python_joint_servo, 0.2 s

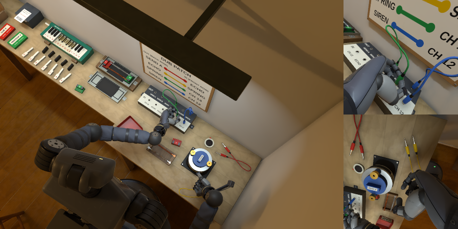R joints -22 32 27 130 64 -97 128, 358 -303 172, 47 78 -42, -17 -38 -91, 12, tips 17 27 106, 17 66 108, 7 43 74, -10 40 66, -21 40 59. L joints 35 7 -73 77 -33 -66 158, 614 -52 95, 69 -54 -48, -62 -78 -2, 1, tips 19 -35 106, 19 -56 107, 7 -45 63, -10 -43 56, -22 -42 51. Torso joints 840. Base. Camera 53 -301 1647, 32 17 -93, 51 -86 2
right.servo_j([-0.381, 0.553, 0.478, 2.271, 1.124, -1.686, 2.230])
right.gripper.move(0.012)
right.move_thumb(0.017, 0.027, 0.106)
right.move_index(0.017, 0.066, 0.108)
right.move_middle(0.007, 0.043, 0.074)
right.move_ring(-0.010, 0.040, 0.066)
right.move_little(-0.021, 0.040, 0.059)
left.servo_j([0.611, 0.125, -1.266, 1.344, -0.579, -1.148, 2.758])
left.gripper.move(0.001)
left.move_thumb(0.019, -0.035, 0.106)
left.move_index(0.019, -0.056, 0.107)
left.move_middle(0.007, -0.045, 0.063)
left.move_ring(-0.010, -0.043, 0.056)
left.move_little(-0.022, -0.042, 0.051)
torso.move(0.840)
base.move(0.000, 0.000, 0.000)

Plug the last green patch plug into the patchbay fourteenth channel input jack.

right.servo_j([-0.381, 0.553, 0.478, 2.270, 1.124, -1.685, 2.229])
right.gripper.move(0.013)
left.servo_j([0.605, 0.124, -1.263, 1.324, -0.596, -1.125, 2.788])
left.gripper.move(0.000)
left.move_thumb(0.020, -0.050, 0.098)
left.move_index(0.022, -0.041, 0.097)
left.move_ring(-0.010, -0.043, 0.055)
